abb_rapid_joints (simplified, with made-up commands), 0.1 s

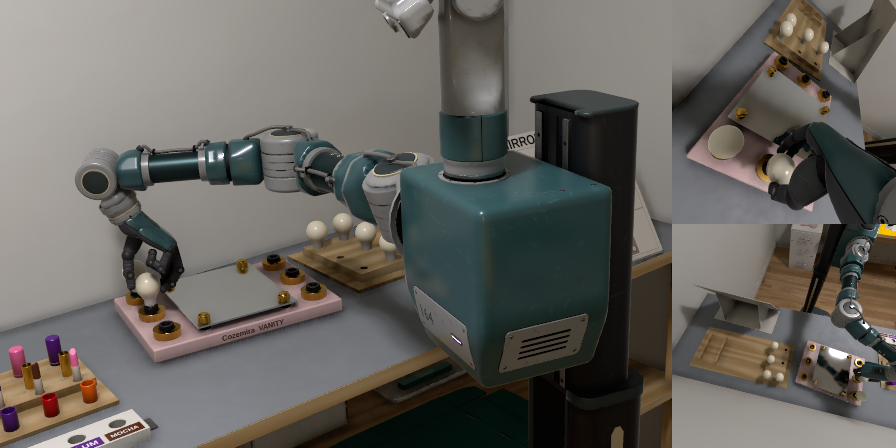R joints 72 83 -72 65 79 -111 158, 362 -643 94, 24 1 -97, -97 -4 -24, 39, tips 15 19 125, 24 72 126, 6 73 126, -10 43 56, -22 42 51. Torso joints 627. Base. Camera 510 845 677, -31 -90 -32, -94 34 -7
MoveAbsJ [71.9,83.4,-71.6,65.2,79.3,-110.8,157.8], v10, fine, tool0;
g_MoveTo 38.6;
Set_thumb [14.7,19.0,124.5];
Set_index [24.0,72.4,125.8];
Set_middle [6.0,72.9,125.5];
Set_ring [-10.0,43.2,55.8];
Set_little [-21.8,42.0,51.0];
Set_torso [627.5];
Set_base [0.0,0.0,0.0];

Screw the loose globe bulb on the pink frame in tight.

MoveAbsJ [71.8,83.7,-71.6,65.7,79.4,-110.4,157.5], v20, fine, tool0;
g_MoveTo 39.9;
Set_thumb [14.8,18.4,124.4];
Set_index [23.9,73.0,125.6];
Set_middle [6.0,73.6,125.3];
Set_ring [-10.3,42.7,55.9];
Set_little [-21.4,42.0,51.0];
Set_base [0.0,-0.1,0.0];
